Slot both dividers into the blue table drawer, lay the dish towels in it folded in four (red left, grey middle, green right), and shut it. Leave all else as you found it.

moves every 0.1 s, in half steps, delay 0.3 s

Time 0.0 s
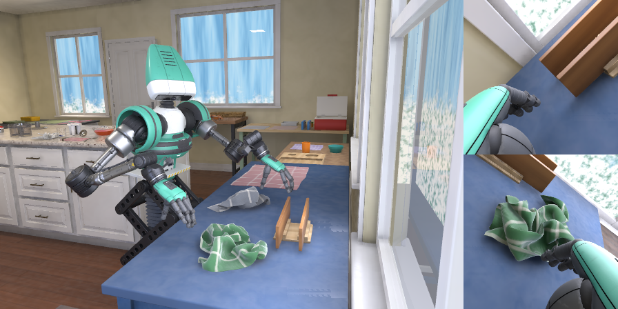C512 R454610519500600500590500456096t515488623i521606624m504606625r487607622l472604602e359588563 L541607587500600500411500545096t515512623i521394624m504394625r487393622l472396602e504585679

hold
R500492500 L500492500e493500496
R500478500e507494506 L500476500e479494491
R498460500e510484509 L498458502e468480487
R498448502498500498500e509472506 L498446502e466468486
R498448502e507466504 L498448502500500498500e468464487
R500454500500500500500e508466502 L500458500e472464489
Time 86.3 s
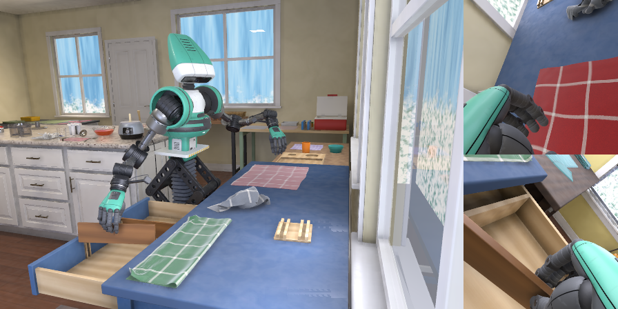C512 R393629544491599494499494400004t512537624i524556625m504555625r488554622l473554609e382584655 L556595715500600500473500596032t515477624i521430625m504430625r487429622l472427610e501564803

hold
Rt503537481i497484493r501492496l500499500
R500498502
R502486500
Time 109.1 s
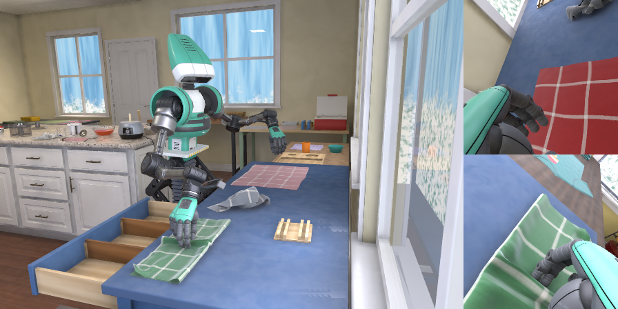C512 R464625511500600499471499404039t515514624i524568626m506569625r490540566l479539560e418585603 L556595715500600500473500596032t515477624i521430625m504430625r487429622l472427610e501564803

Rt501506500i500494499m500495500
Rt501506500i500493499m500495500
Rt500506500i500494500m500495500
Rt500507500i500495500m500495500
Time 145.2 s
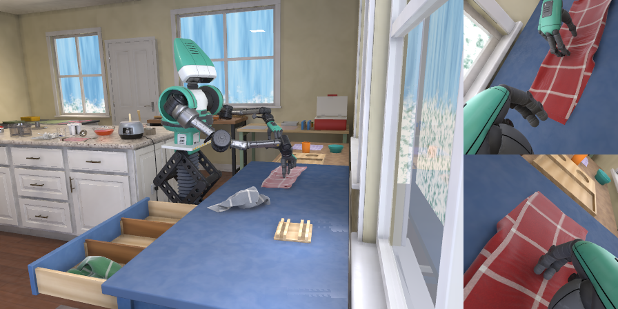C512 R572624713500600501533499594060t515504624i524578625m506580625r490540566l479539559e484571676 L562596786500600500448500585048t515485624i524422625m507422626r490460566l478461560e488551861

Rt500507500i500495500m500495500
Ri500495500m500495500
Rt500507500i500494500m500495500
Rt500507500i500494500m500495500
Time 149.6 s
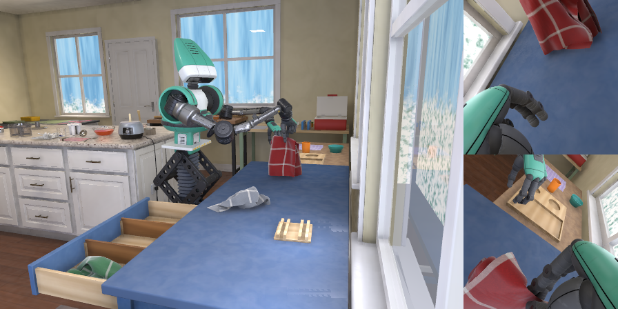C512 R570574710503600506534493594001t515530625i523545624m508547626r490543556l478542551e489559665 L563596786500600500448500585048t515485624i524422625m507422626r490460566l478461560e488551861

R442500413505534497500
R442504413505532497500
R444502413505532497500
R444502413504532499500
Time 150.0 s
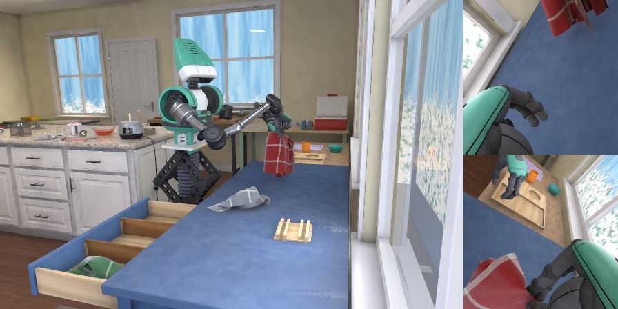C512 R561568695507599509553489584001t515530625i523545624m508547626r490543556l478542551e476564651 L562596786500600500448500585048t515485624i524422625m507422626r490460566l478461560e488551861

R444502413504532499500
R441502415502534498500
R437502418503534497500
R431502423502532498500
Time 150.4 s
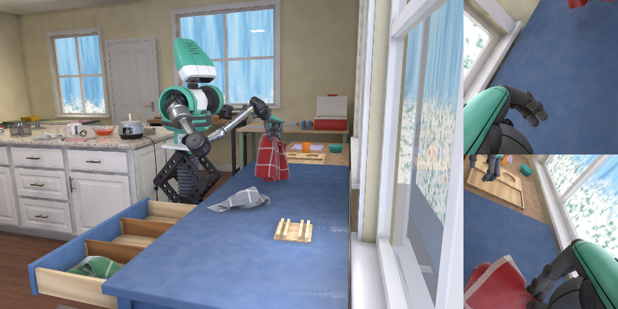C512 R549569676512599511572484568001t514530625i523545624m508547626r490543556l478542551e458570640 L562596786500600500448500585048t515485624i524422625m507422626r490460566l478461560e488551861

R425500432500528502500
R419500441495526505500e412492490
R415502448494524509500e416496501
R413502451494522509500e421502513
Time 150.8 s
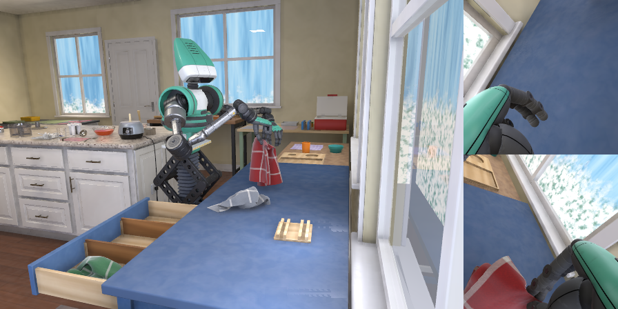C512 R536569658517598510586480548001t514530625i523545624m508547626r490543556l478542551e436570633 L562596786500600500448500585048t515485624i524422625m507422626r490460566l478461560e488551861

R411500451494522509500e427510522
R408502452494524509500t504525492
R410502453494524509500
R411502451494524509500e444516539
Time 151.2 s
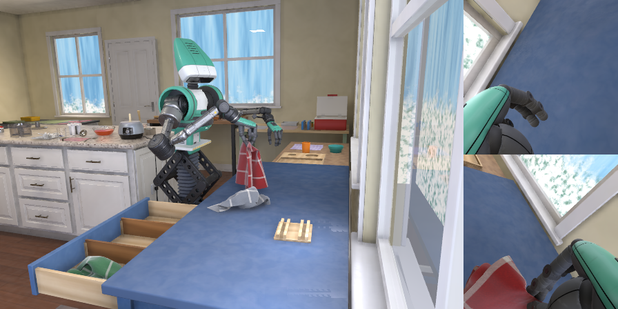C512 R518569646515599503594485532001t513530625i523545624m508547626r490543556l478542551e417570633 L562595786500600500448500585048t515485624i524422625m507422626r490460566l478461560e488551861

R409502451494524509500e446514539
R409502451494524509500
R409502451496524509500
R409502451496524509500
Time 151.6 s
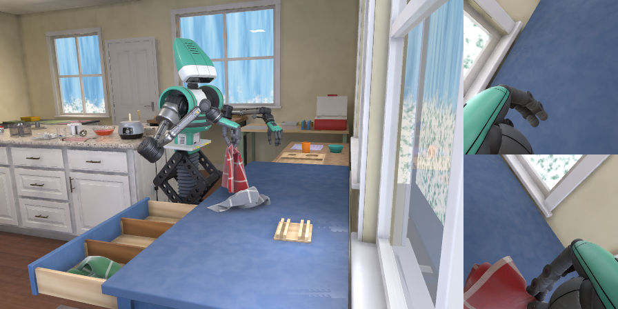C512 R499570635511599497598490515001t513530625i523545624m508547626r490543556l478542551e404574641 L562596786500600500448500585048t515485624i524422625m507422626r490460566l478461560e488551861

R409504451496524509500
R408504452494524509500
R407504456494524509500e458498540
R406506464496524509500e449488544
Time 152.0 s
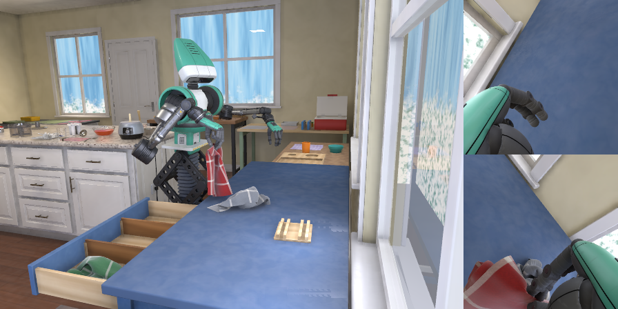C512 R479570625505600492600495498001t513530625i523545624m508547626r490543556l478542551e395578650 L562596786500600500448500585048t515485624i524422625m507422626r490460566l478461560e488551861

R401510477501518506500e446488557
R397512493506512501500e450492569
R398516508509510498500e449490579
R399516518509508498500e456488584
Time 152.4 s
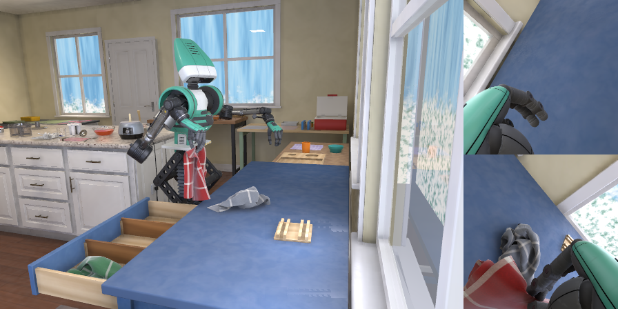C512 R459571615498599488598500480001t513530625i523545624m508547626r490543556l478542551e386578659 L562596786500600500448500585048t515485624i524422625m507422626r490460566l478461560e488551861

R401516521511506498500e472494580
R401516521511506498500
R407518522509506498500
R413516521509506498500
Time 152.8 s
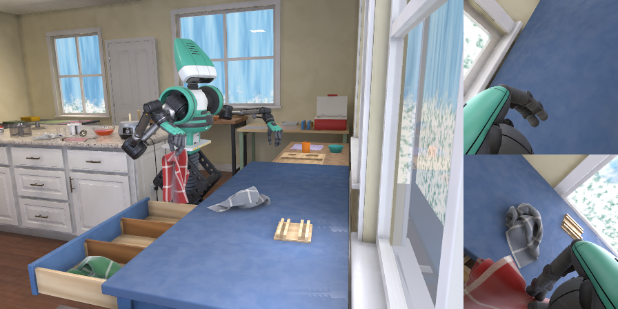C512 R437574616498600493596500473001t512530625i523545624m508547626r490543556l478542551e376576676 L562596786500600500448500585048t515485624i524422625m507422626r490460566l478461560e488551861

R428512520
R441510517
R451510516e488484536
R458508513e481474537
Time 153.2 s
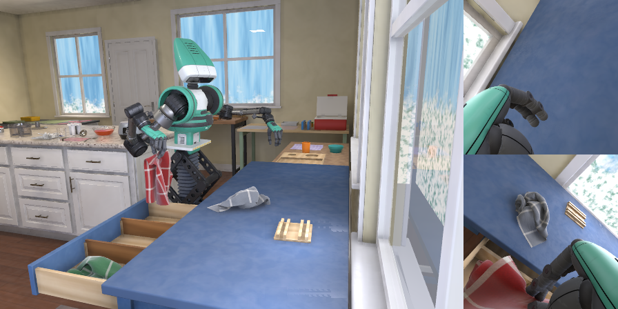C512 R417577621500600499595500469001t512530625i523545624m508547626r490543556l478542551e374577690 L562596786500600500448500585048t515485624i524422625m507422626r490460566l478461560e488551861

R475504509e486480524
R491500504
hold
hold
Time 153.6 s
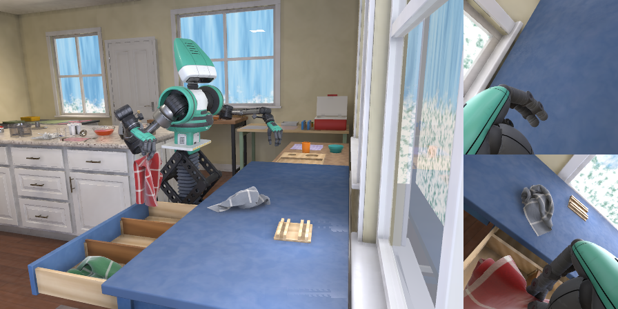C512 R406579624500600500595500468001t512530625i523545624m508547626r490543556l478542551e372574698 L562596786500600500448500585048t515485624i524422625m507422626r490460566l478461560e488551861

hold
hold
hold
hold
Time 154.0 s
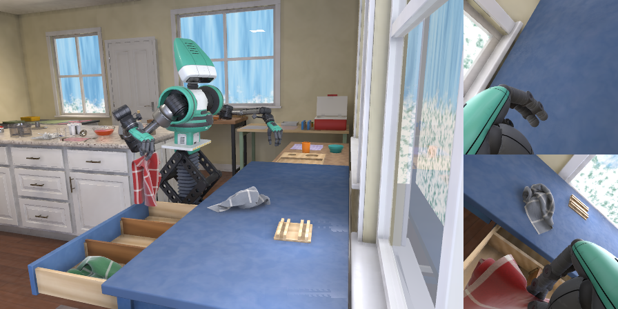C512 R405580624500600500595500468001t512530625i523545624m508547626r490543556l478542551e371573699 L562596786500600500448500585048t515485624i524422625m507422626r490460566l478461560e488551861

hold
hold
hold
hold
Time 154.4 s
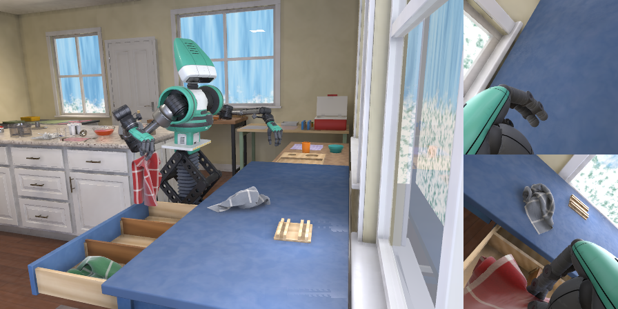C512 R405580625500600500595500468001t512530625i523545624m508547626r490543556l478542551e371573699 L562596786500600500448500585048t515485624i524422625m507422626r490460566l478461560e488551861

hold
hold
hold
hold
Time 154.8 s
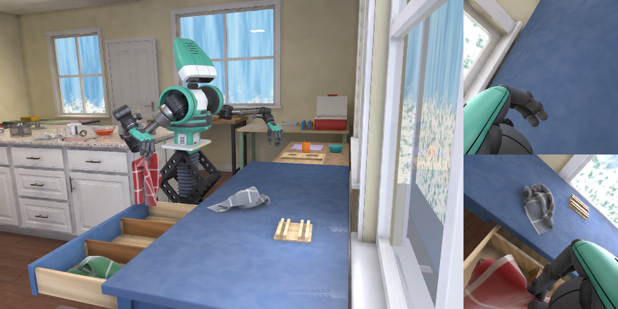C512 R405580624500600500595500468001t512530625i523545624m508547626r490543556l478542551e371573699 L562596786500600500448500585048t515485624i524422625m507422626r490460566l478461560e488551861

hold
hold
R500504498500502500500
R501524494500508500500
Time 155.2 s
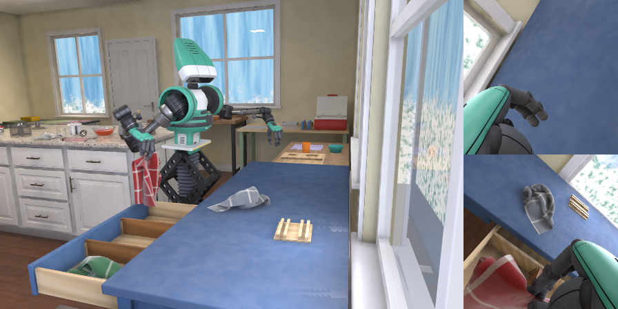C512 R405580624500600500595500468001t512530625i523545624m508547626r490543556l478542551e371573699 L562596786500600500448500585048t515485624i524422625m507422626r490460566l478461560e488551861

R500546492500518500500
R492562498500526500500e540534540
R480568506500530500500e548536552
R460562513500524500500
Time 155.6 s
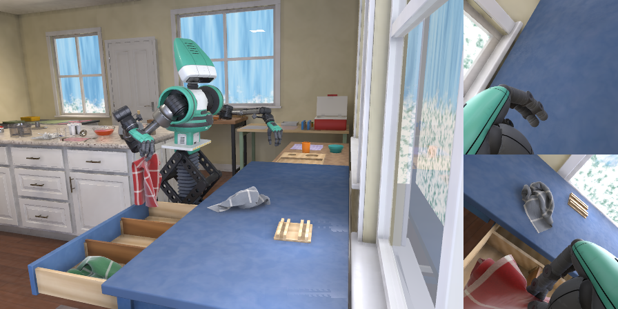C512 R405583624500600500594500465001t512530625i523545624m508547626r490543556l478542551e373575702 L562596786500600500448500585048t515485624i524422625m507422626r490460566l478461560e488551861

R442552520500514502500
R435548522498508502500
R445550518498506500500
R485556505500502500500
